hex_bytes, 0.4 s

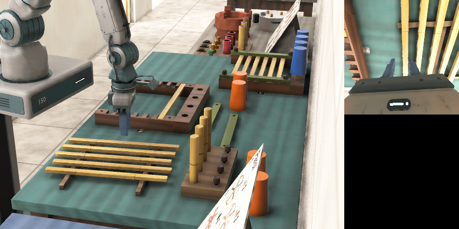R -136 699 1519, 0 100 0, -11 0 -99, 36. Base. Camera 1542, 0 40 92, 100 0 0

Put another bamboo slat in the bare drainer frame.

7CF8598C68057FE873AC5800800800
